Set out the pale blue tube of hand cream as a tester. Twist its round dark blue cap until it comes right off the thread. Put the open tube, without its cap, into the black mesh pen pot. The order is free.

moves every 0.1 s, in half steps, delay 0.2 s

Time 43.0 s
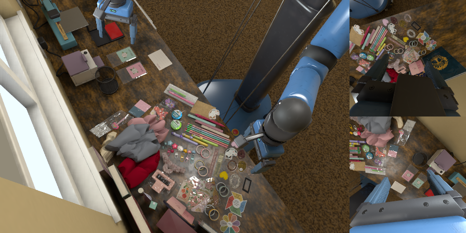C564 R460662401492599486402495518094e528631450 L565674306493599492510493401094e614642371

hold
R503498499498500499500 L496500500497506501500
R505496498493502496500 L488502498495514502500
R511494497488504493500 L475504495492528502500
R515492497483506490500 L462508495489542503500
R518490496477508487500 L452510492485550503500
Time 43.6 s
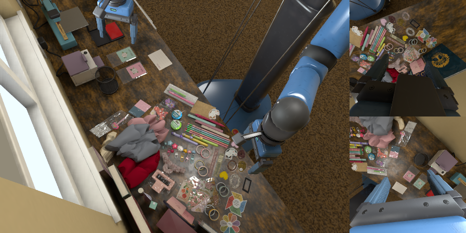C564 R462661401494598481402498520094e528631451 L562675305491599489499489401094e613642371

R522488494474508485500 L446510491483556502500
R524488493473508483500 L443508491481560501500
R524486493473508483476 L441508490478560502486
R523486495476508482500 L442510489477560501500
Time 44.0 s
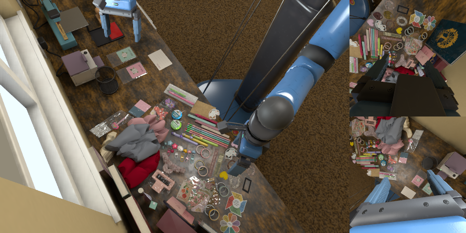C564 R466658399503593463404513525094e530633456 L550677303484597482459477412094e611642370

R522486494474508481460 L444510490476560498482
R522486494474508481460 L443510491474558497500
R523486496477508480473 L441510490472558496500
R523484496477508480500 L442508489471558495500
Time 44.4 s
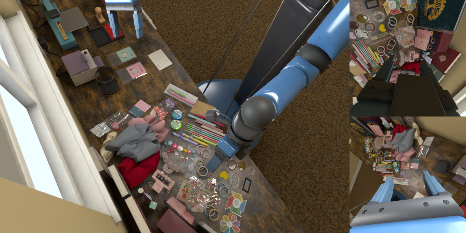C564 R471655398513583445409531526060e532635460 L537680301475593474425465445063e609642370

R522484494478508478500 L444508490470556492500
R522486494478508478500 L443510491470554492500
R521486496479508477500 L443508491468554491500
R523484496479506477500 L443508491466554491500
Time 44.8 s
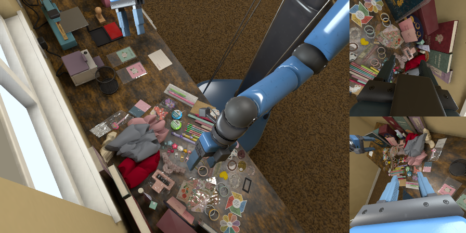C564 R476652397521569431417550525048e535637463 L524682299467588466408462490063e605641369

R520484497479506477500 L444508490466552488500
R520484497480506475500 L446508491464552487500
R522486498481506473500 L446508491464550487500
R520486497481506476500 L449508492467546486500
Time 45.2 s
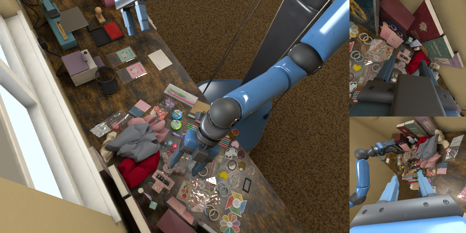C564 R481649396529553420429568519048e537638466 L512684296459581458411474537063e601639367

R518486496483504477500 L453506494467542486500
R514488499487502482500 L464506494472534489500
R510492499491502488500 L472502496481524494500
R505494498495502493500 L486500497490514497500
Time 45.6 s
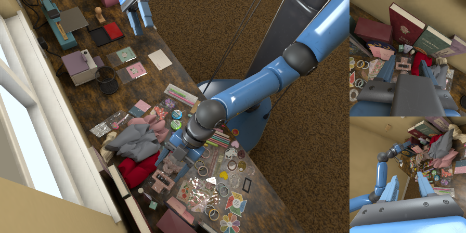C564 R484646396534537413442581513048e540639468 L501686295453575453426495567063e596638366

L496500500497506498500
hold
hold
hold
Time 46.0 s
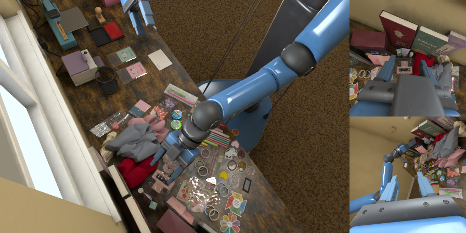C564 R485645395534534412445583511048e541639468 L499686295451574453430500572063e595637365

R500506500 L500506500
R500520500e500518500 L501518498e500518500
R502534501e500536500 L501532498e500536500
R500538500e500544500 L500538500e502544501
R500530500e498536499 L500532500e500536500
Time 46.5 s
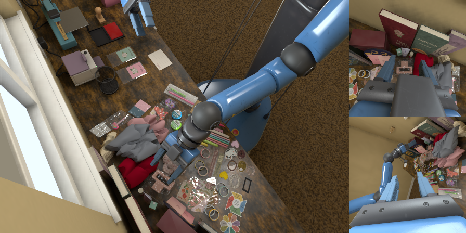C564 R485649396534534412445583511048e541643468 L499689294451574453430500572063e595641365

R500516500e498520499 L500518500e500520500
hold
hold
hold
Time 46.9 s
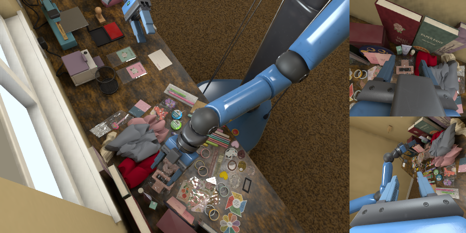C564 R485654395534534412445583511048e541648468 L499695294451574453430500572063e595646365

hold
hold
R500506500e500506500 L500506500e500506500
R500518500e500518500 L500518500e500518500
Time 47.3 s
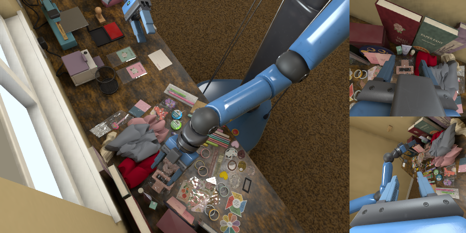C564 R485654395534534412445583511048e541648468 L499695294451574453430500572063e595646365

R500526500e500528500 L502526501e502528501
R500524500e500526500 L500522500e502526501
L500510500
hold
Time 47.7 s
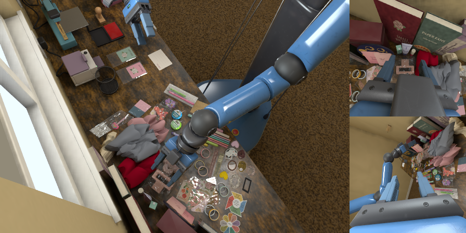C564 R485658395534534412445583511048e541653468 L499699294451574453430500572063e595651365

hold
hold
hold
L494504494
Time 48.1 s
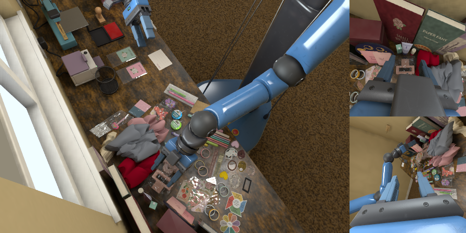C564 R485659395534534412445583511048e541653468 L499699294451574453430500572063e595651365

L487510486
L479516472
L472522464500498500500
L467524461
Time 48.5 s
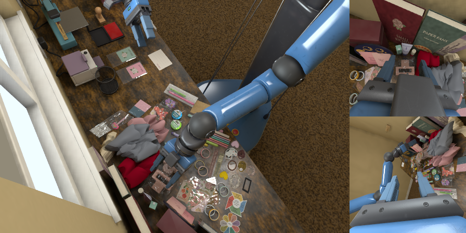C564 R485659395534534412445583511048e541653468 L497701292451574453430500572063e592649362

L466528463499500502492
L468532466
L473532471500500500490
L479528477
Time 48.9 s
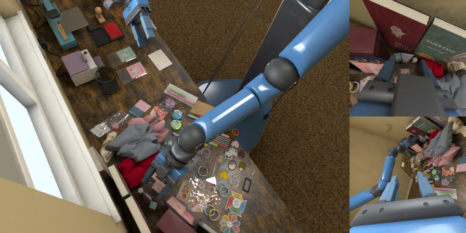C564 R485659395534534412445583511048e541653468 L490707284451573452430500571063e581642354

L486522483
L491516491
L494508494
L498504499
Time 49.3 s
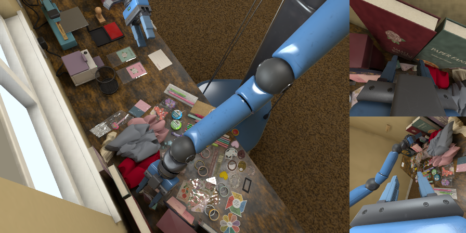C564 R485659395534534412445583511048e541653468 L486713279451573452430500571053e572633347

hold
hold
L500498500500500500475
hold
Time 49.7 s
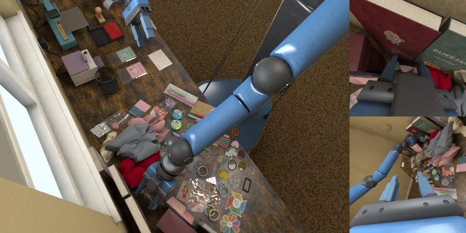C564 R485659395534534412445583511048e541653468 L485714278451573452430500571053e570631346

hold
hold
hold
hold
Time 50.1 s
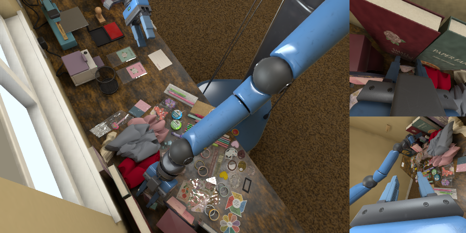C564 R485659395534534412445583511048e541653468 L485714278451573452430500571036e570631346

hold
L500500500500500500492
hold
hold
hold
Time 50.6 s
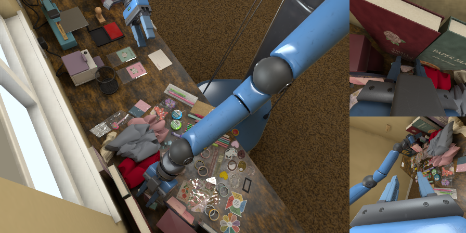C564 R485659395534534412445583511048e541653468 L485714278451573452430500571034e570631346

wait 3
L500488500
R498500499498500499500 L502474501
R497500498499500497500 L503456504
R497498498499500497500 L505440507
R495498497497502496500 L511424513
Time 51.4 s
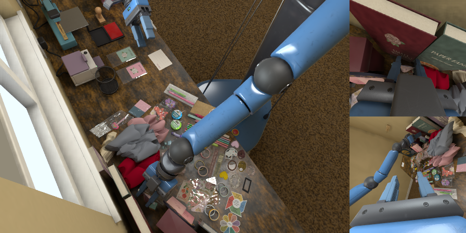C564 R485659395534534412446583511048e541653468 L485711278452573452430500571034e573634348

R495500497497502496500 L519418520499500502500
R495500497497500496500 L519418531502502508500
R495500497498500495497 L517424544506504515500
R493500496498502495500 L509440562513508526500
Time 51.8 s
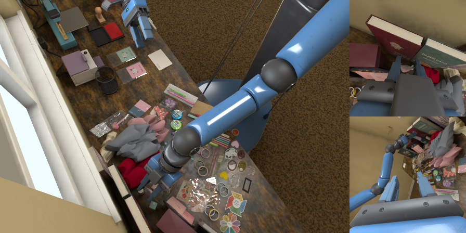C564 R483659394534531411448585510048e539653467 L488694282451573453430499571034e584644356

R493498496497502496500 L500456578522512539500
R495498497497502496500 L493468587530516549500
R495500497497502496500 L490474593539516554500
R493500496497500496500 L489478590544512552500
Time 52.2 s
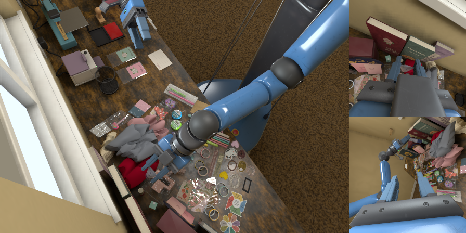C564 R482659394535528411451587509044e538652467 L490682297432565466438474574034e597651364

R493498496498500495500 L491478586549510548500
R493500496498502495500 L493478583555512544500
R494500494497502496500 L495480579557514541500
R496500495497500496500 L496480578559514537500
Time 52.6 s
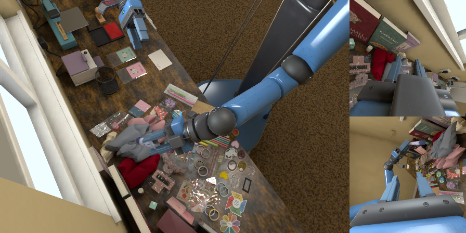C564 R480659393535526410455589508045e536652467 L488677317410542492463431562034e606655370

R495500497498500495500 L497480580559518533500
R493498496 L498478581559522530500
R493498496499502497500 L501478581558526528500
R495500497497502496500 L503478577552530526500
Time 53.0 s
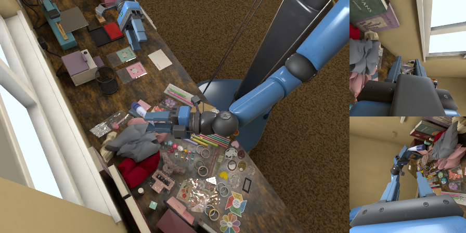C564 R479659392536523409458590507045e535651466 L487672335403515517491404528034e608655372

R497500498497500496500 L501478572544530524500
R497500498499500497500 L502482554533522518500
R497500498 L501488535523516513500
L501494519
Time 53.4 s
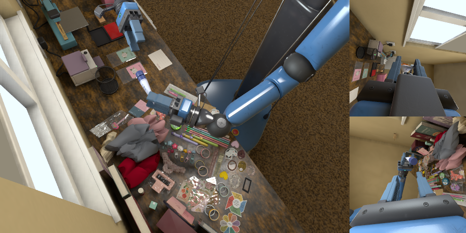C564 R478659391536521409460591506045e534651466 L487668351408487537511401491034e606655372

hold
L502498501500500500500
hold
L500500500
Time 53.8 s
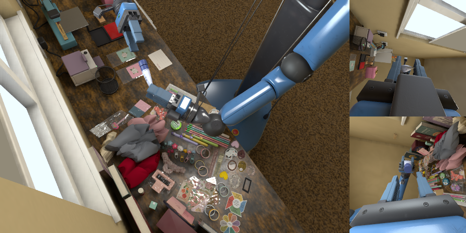C564 R477659391536521409460592506045e533650466 L487667355411480541514402483034e605655371

R504502493
R507504483499500497500
R512506470
R517508461501500498497
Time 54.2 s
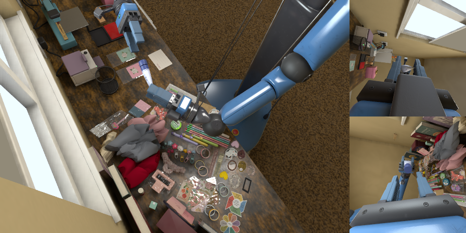C564 R478659389536521409461592506045e534650465 L487667355411480541514402483034e605655371

R517512457501500498497
R516512459
R514508467
R509504475500502500495
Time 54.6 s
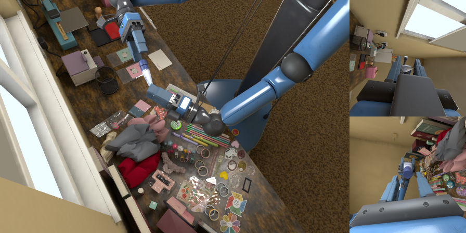C564 R482662380536520409462592506045e535650463 L487667355411480541514402483034e605655371

R507504483
R505502491
R503500495
R501500498
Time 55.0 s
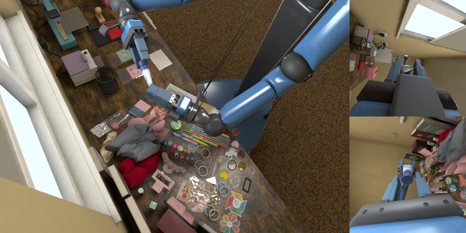C564 R483663376535520409462592506040e536651461 L487667355411480541514402483034e605655371

hold
R502500501500500500475
hold
R500498500
hold
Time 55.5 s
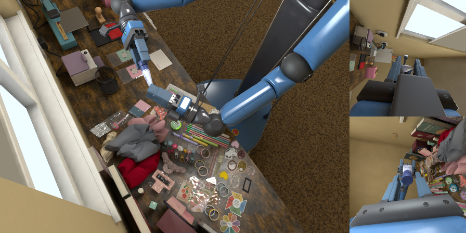C564 R483663376535520409462592506040e536651461 L487667355411480541514402483034e605655371

hold
hold
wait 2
R500500500496496511500 L502500501501502498500
R500500500490494526500
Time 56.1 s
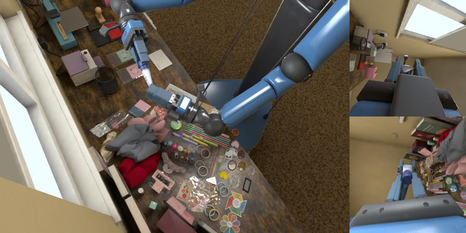C564 R483663376536521409462592506025e536651461 L487667355411480541514402483034e605655371

R500498500482490545500 L500500500503502495500
R502498501474486563500 L500500500505502491500
R502498501468482583500 L500502500504502489500
R502498501463478596500 L500502500505502487500
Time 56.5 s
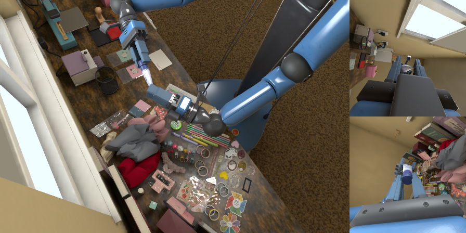C564 R483663376536521409435575492025e535651461 L487667355411483542510402481034e605655371

R502498501460476601500 L500502500505502487500
R500498500459474603500 L500502500503502486500
R499498502459474603500 L500502500503502486500
R501498503459474603500 L498502499505502487500
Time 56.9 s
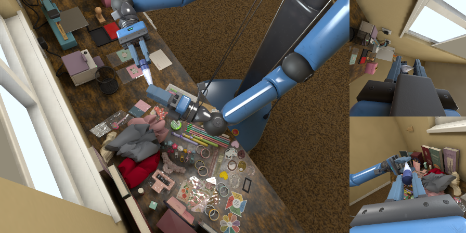C564 R483663376535521409406505465025e536651461 L487667355410490543500403477034e606655372

R502498501459474603500 L498502499505502487500
R502498501460474601500 L500500500502502488500
R501500503460476601500 L500500500502504488500
R501500503461476604500 L500502500505504487500
